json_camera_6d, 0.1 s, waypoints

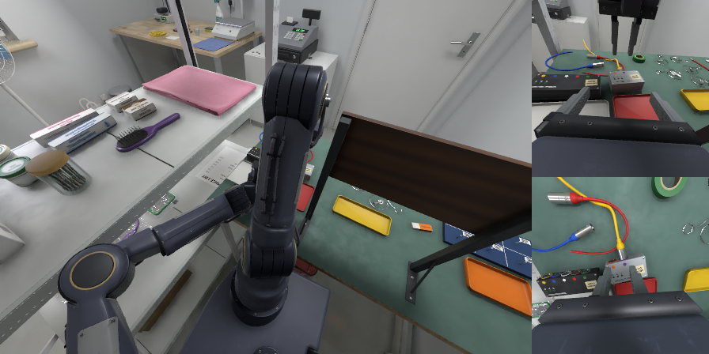R 148 -111 751, 3 64 77, 84 40 -37, 32. L 53 -8 699, 62 -33 71, 76 48 -44, 110. Camera 617, 0 -63 -78
{"right": {"position": [0.148, -0.111, 0.751], "rotation": [0.544, -0.652, 0.528, 0.839, 0.403, -0.366], "gripper": 0.032}, "left": {"position": [0.053, -0.008, 0.699], "rotation": [0.196, -0.812, -0.550, 0.760, 0.480, -0.438], "gripper": 0.110}}

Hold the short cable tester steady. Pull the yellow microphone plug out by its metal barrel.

{"right": {"position": [0.159, -0.103, 0.771], "rotation": [0.417, -0.738, 0.530, 0.907, 0.303, -0.292], "gripper": 0.032}, "left": {"position": [0.119, -0.034, 0.730], "rotation": [0.206, -0.809, -0.550, 0.806, 0.459, -0.374], "gripper": 0.110}}
